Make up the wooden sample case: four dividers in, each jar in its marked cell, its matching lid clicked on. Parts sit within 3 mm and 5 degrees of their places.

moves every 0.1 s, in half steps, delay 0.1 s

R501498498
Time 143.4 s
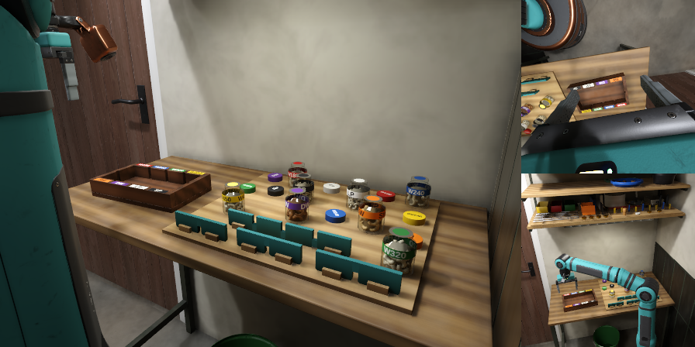C518 R389518437500600500411500545110

R511500493500496500500
R530504486500490500500
R558508475500480500500
R584514467500472500500
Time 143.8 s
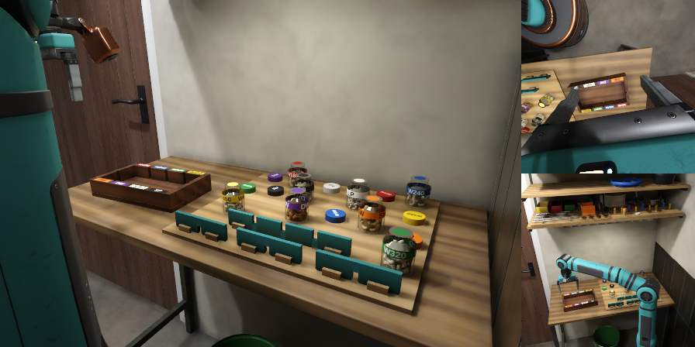C518 R392519436500600500409500542110

R601520460500464500500
R611522458502460500460
R614524455502460500460
R616524454500460500460
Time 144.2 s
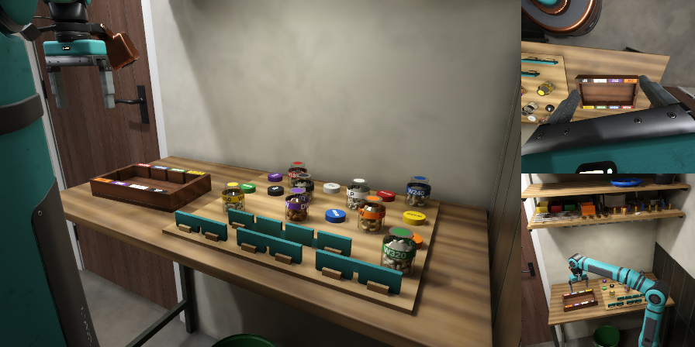C518 R411523429500600500402500519095

R614524455500460500460
R615524457500458498462
R614524455501458498500
R615524457501460498500
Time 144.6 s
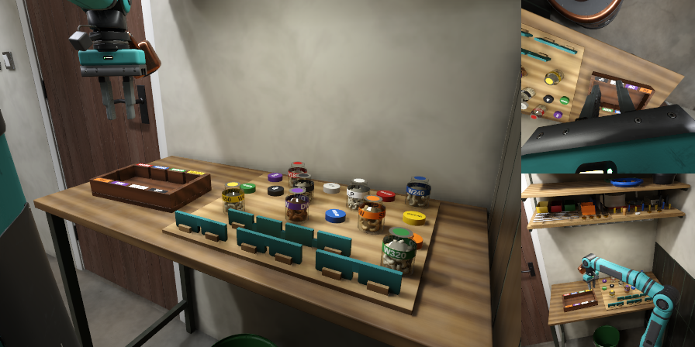C518 R432528422499600500400499493028

R614522455502460500500
R615522457500460498500
R615524457500460498500
R615524457500460498500
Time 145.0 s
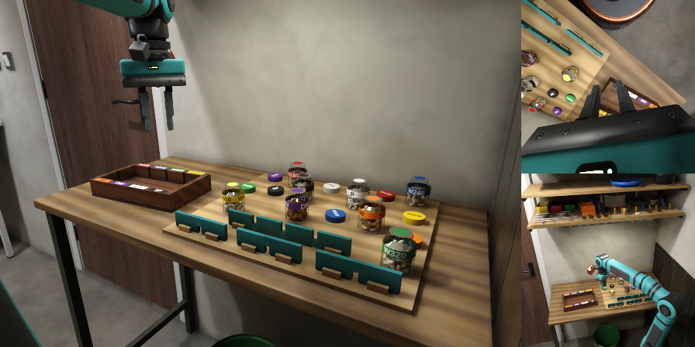C518 R454532414499600500406499467028

R617524456500458498500
R617524456500458498500
R615524457501460498500
R615524457501460498500
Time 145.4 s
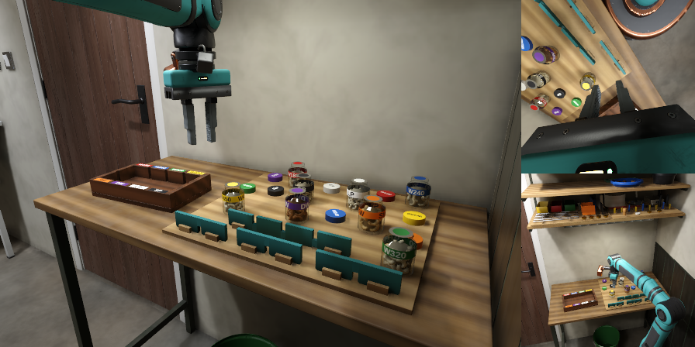C518 R475537406499600500418499443028

R615524457500460498500
R615524457499460496500
R606522461499462496500
R592518465500468498500
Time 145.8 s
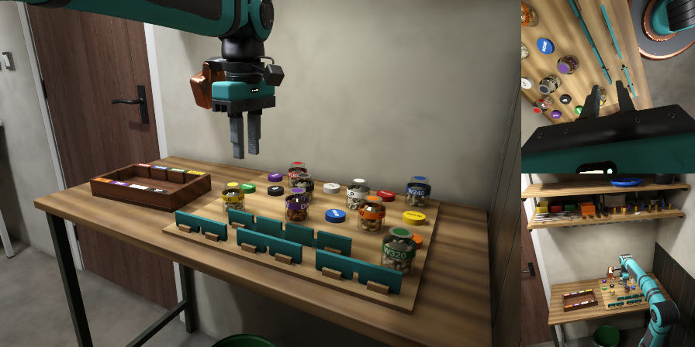C518 R496542398499600501435500424028

R572514474500476498500
R549508482500484498500
R526504489500490498500
R511500495
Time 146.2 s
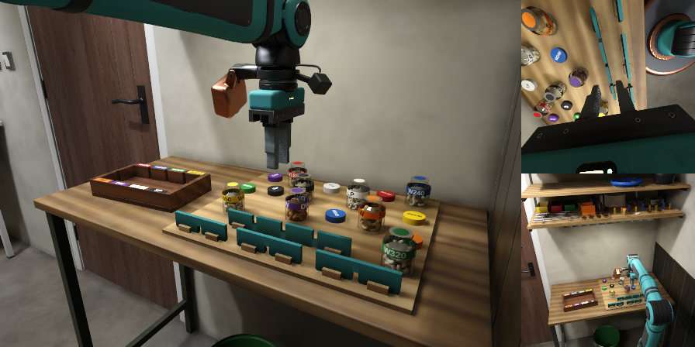C518 R509545394499600501448500415028

hold
hold
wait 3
R498496499
hold
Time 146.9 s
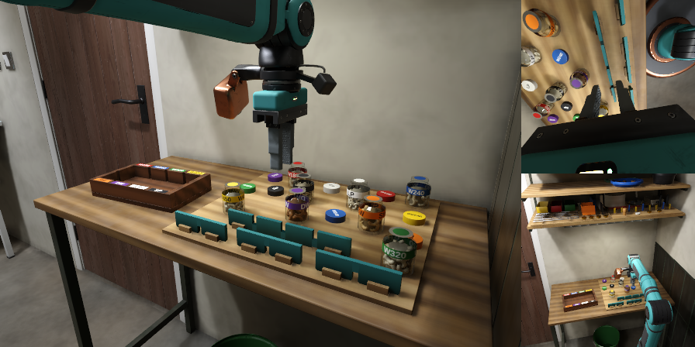C518 R510545394500600500448500414028

hold
hold
R500498498
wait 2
R500512498500500498500
R501532498
R503558497
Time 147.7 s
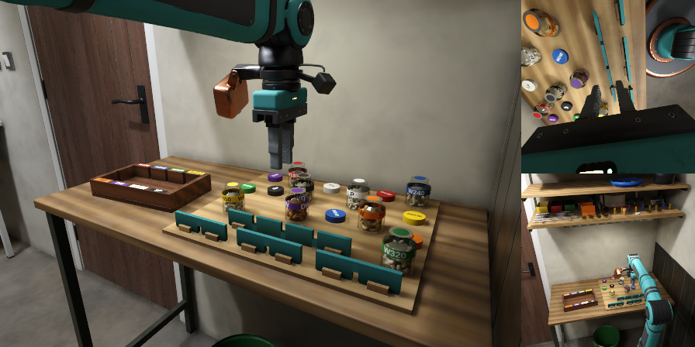C518 R510545394500600500448500414028

R503578497
R503588497
R501588498500502500500
R501576498
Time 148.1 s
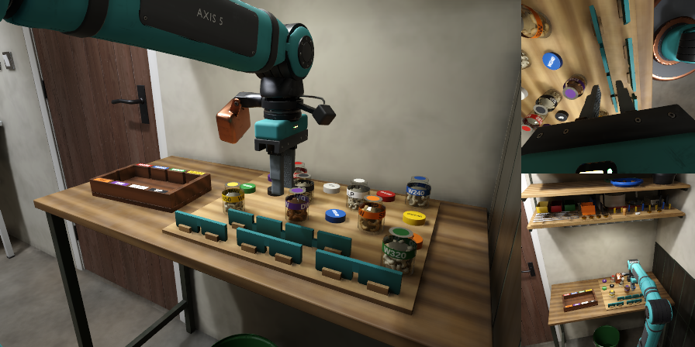C518 R510559393500600500448500414028

R500564498
R500556498
R500552498
R500542498
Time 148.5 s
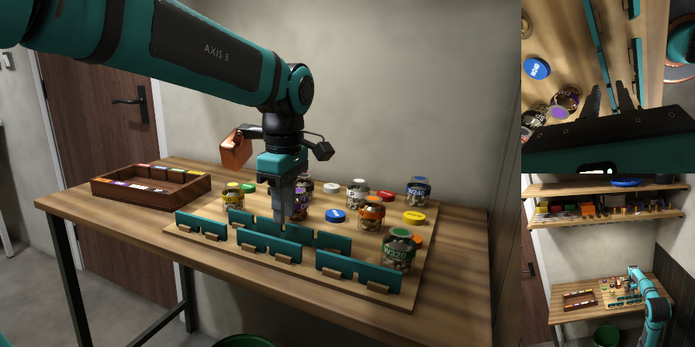C518 R511572393500600500448500415028

R498526499
R498512499
hold
hold
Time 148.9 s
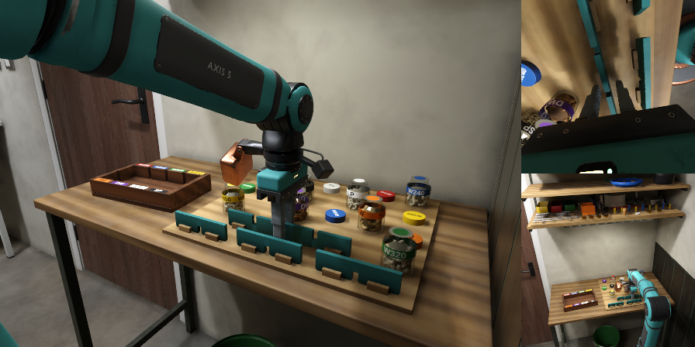C518 R510579393500600500448500415028

R500498498500500500472
hold
hold
hold
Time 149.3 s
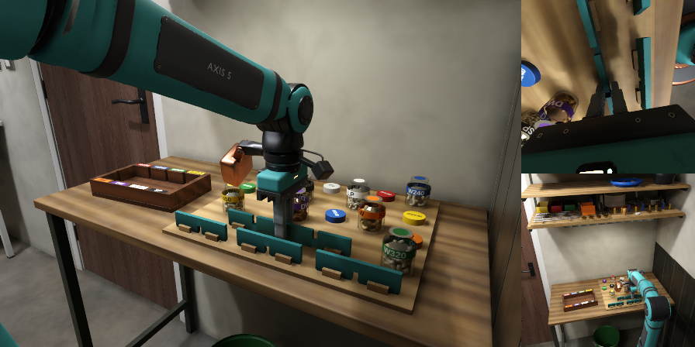C518 R510579393500600500448500415007

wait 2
R500480498
R498458500
R495428503
R486410510
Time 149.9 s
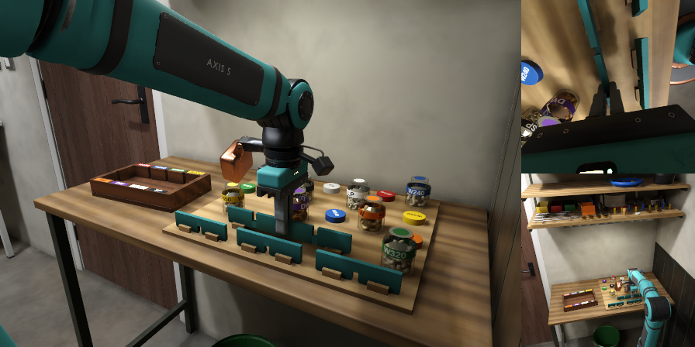C518 R510576393500600500448500415007

R462412530500498500500
R436432551
R418460566
R409480574500498500500
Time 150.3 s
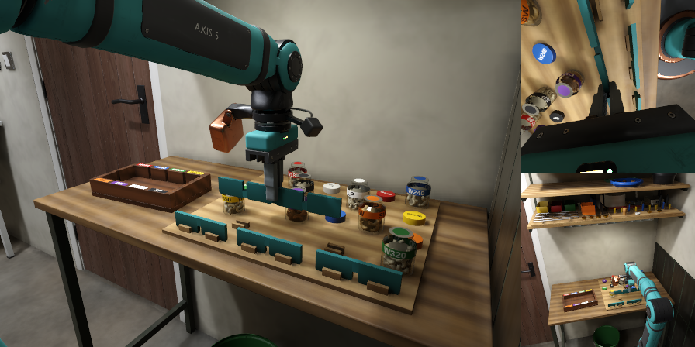C518 R504561398501600500448500414007

R406492577500496502500
R404498578500496502500
R402498578
R402498578502498501500
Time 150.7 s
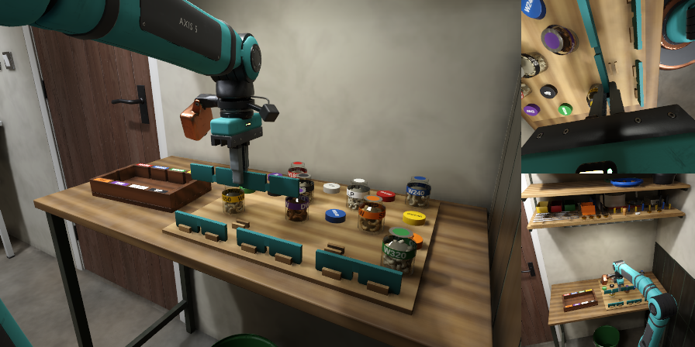C518 R488558412501600499450500414007

R404500578502496501500
R404500578
R404500578500498502500
R404500578500498502500
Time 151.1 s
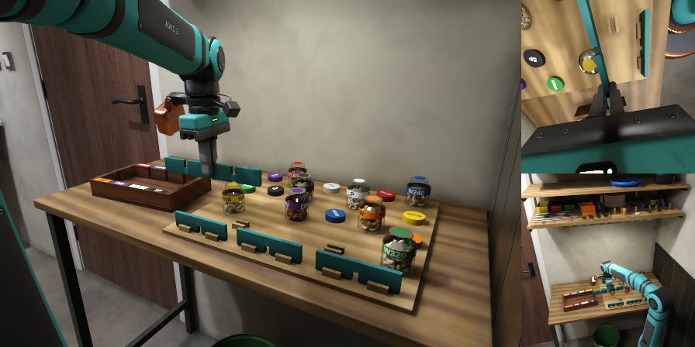C518 R470558427501600499451500413007

R404500578500496502500
R404500578
R404500580
R404502578500498502500
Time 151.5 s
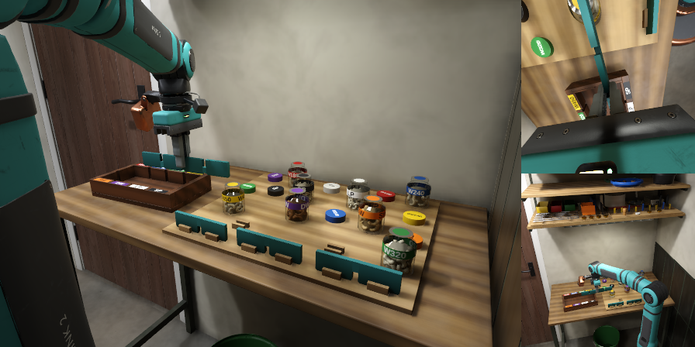C518 R452558442501600499453500412007

R404502578500496502500
R407506575
R419514565
R437524553
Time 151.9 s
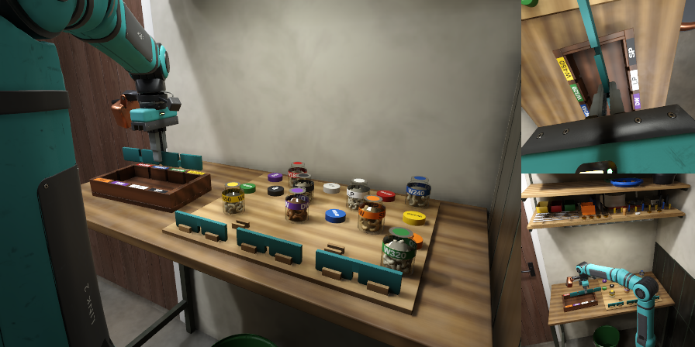C518 R435559456501600499454499411007

R461528532502498501500
R479524516
R492514502
R500504498500500500500
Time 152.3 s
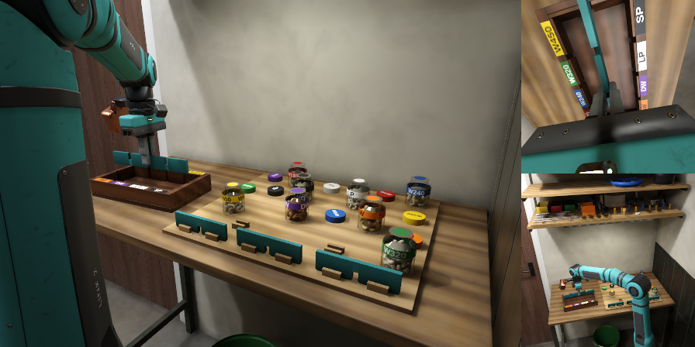C518 R426564464501600499455500411007

hold
hold
hold
hold
hold
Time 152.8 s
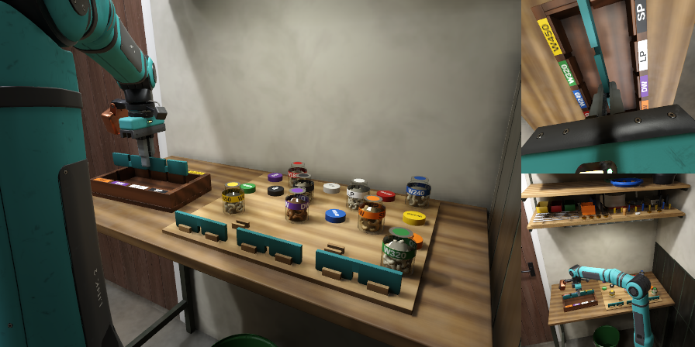C518 R425564464501600499455500411007

hold
R503496497
hold
hold
hold
R500498498
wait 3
R501504498
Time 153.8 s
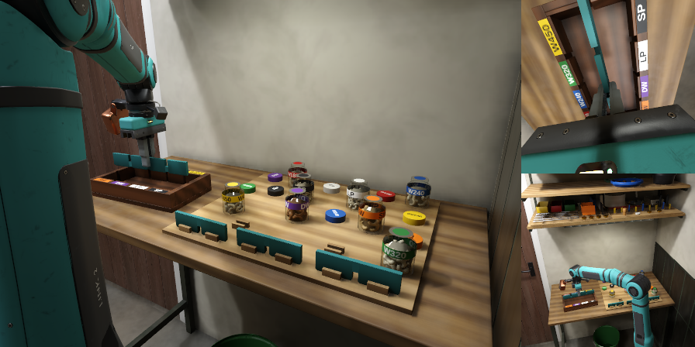C518 R426564464501600499455500411007

R500512498502500501500
R500516500
R500516498
R501514498
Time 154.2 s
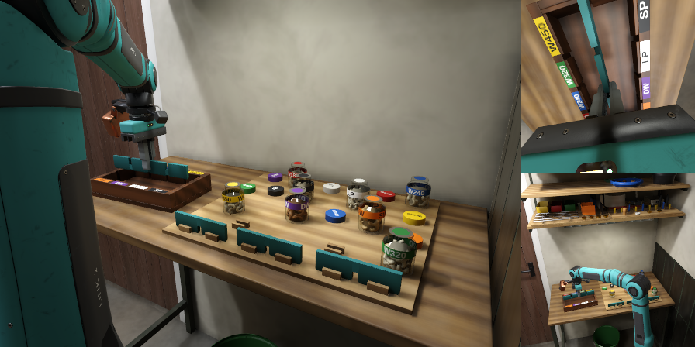C518 R425567464500600500455500411007

R501516498
R501522498
R500530498
R500536498
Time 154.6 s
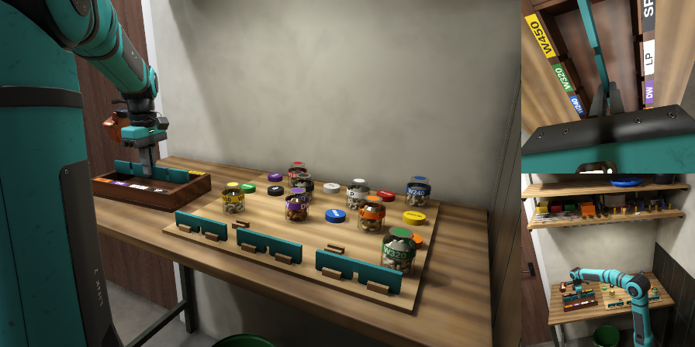C518 R426571464500600500455500411007

R499534496
R499528496
R497520497
hold
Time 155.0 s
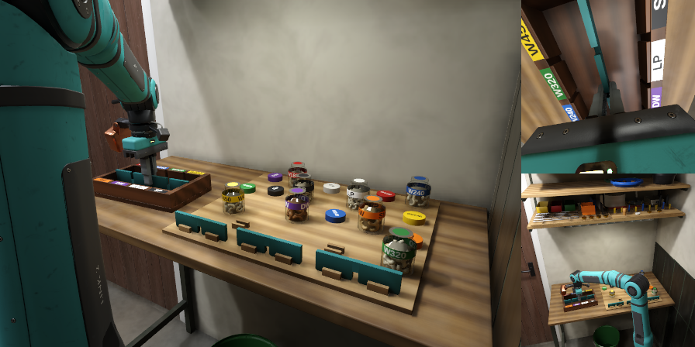C518 R425578464500600500455500411007

hold
R499502496500500500519
hold
hold
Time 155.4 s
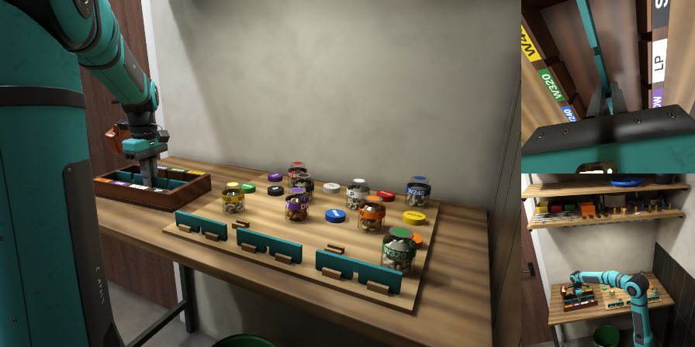C518 R425578464500600500455500411024

hold
R501494498
R501478498
R501458498
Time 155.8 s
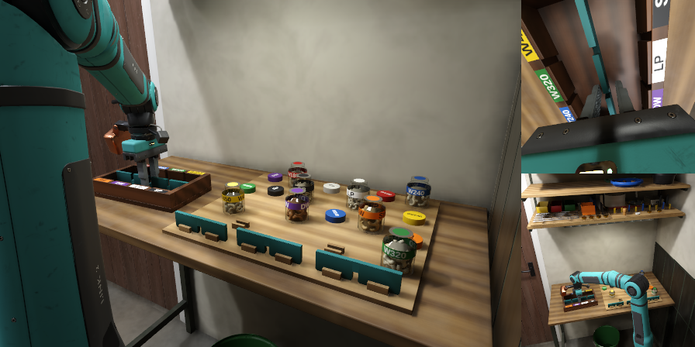C518 R425578464500600500455500411026

R501428496
R506408490
R523408469
R541424442500502500503
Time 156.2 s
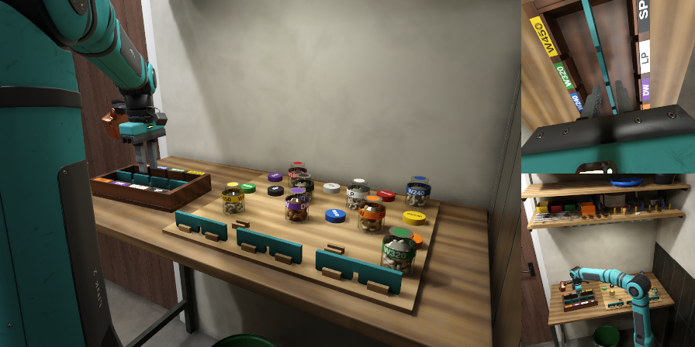C518 R426565463500600500455500411026

R558450419
R567472407500504500500
R573490403498504500500
R572496402498504500500
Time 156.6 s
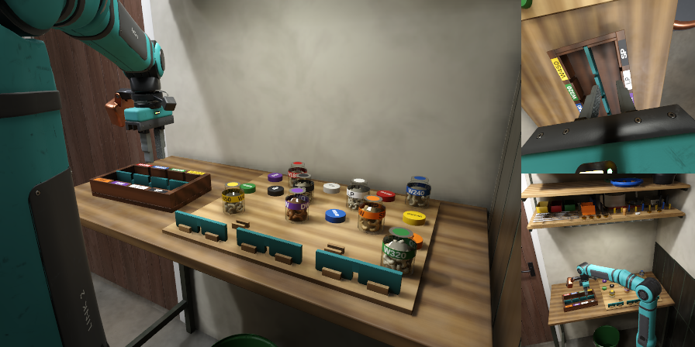C518 R436557449500600501454501411029

R572498402500504500500
R572498402
R572498400500504498500
R572498402
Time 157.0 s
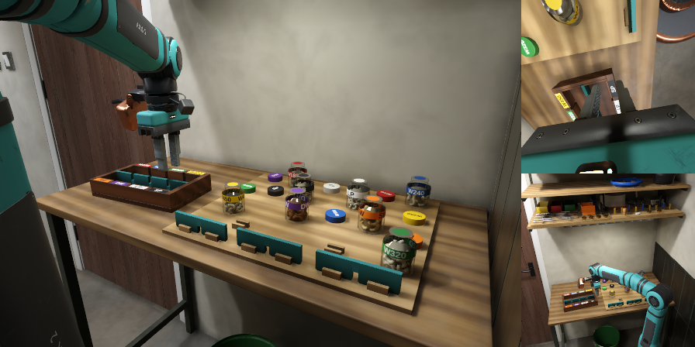C518 R450557431499600501452500412029

R572498402500504498500
R572500402
R572504402500504498500
R569512406
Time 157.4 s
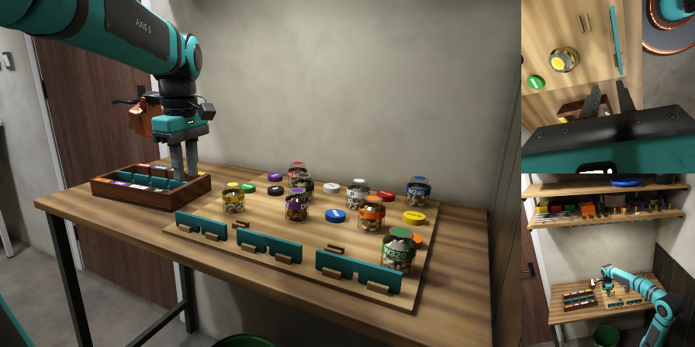C518 R463557412500600501450500413029

R559524421498504499500
R545534439
R526534465
R512528483
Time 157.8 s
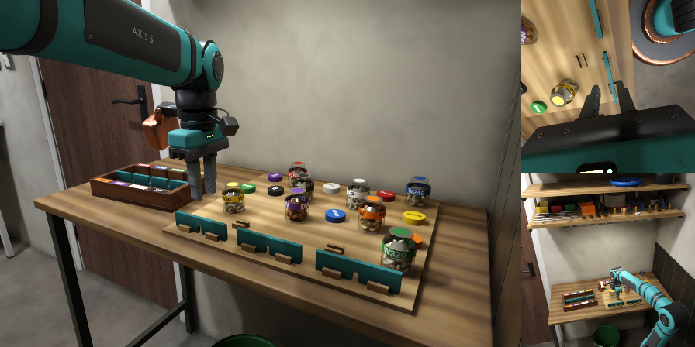C518 R474562399500600500448500414029

R502516493
hold
R500500498
hold
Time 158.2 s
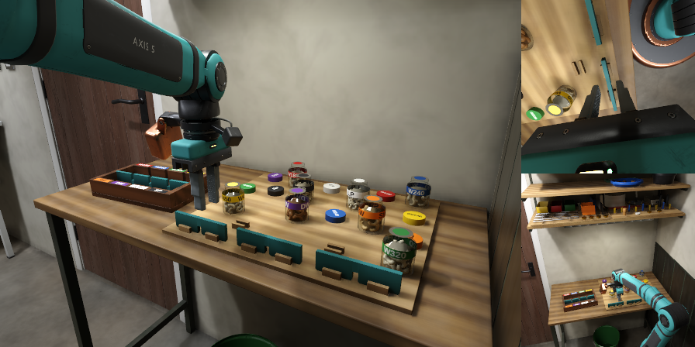C518 R475565398500600500448500414029

hold
hold
hold
R498498499
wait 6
R500514500
R500532500
R498550500
R498556499
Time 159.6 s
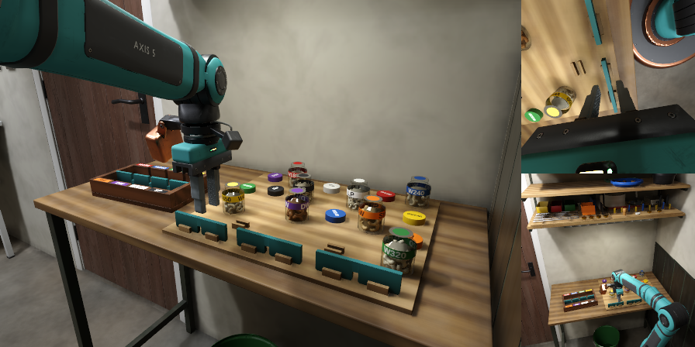C518 R474568398500600500448500414029

R500546498502502501500
R500534498
R500516498
hold
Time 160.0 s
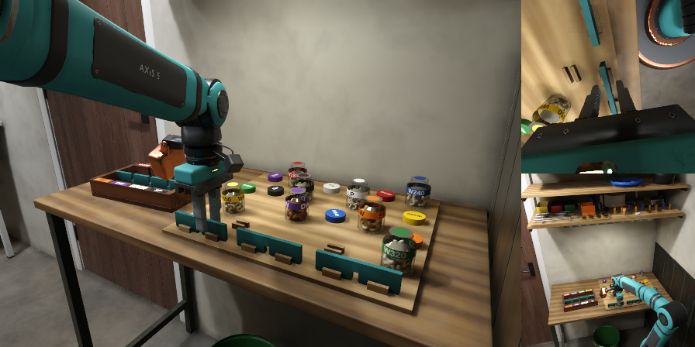C518 R474577398500600500447500415029

hold
R500498498500500500471
hold
hold
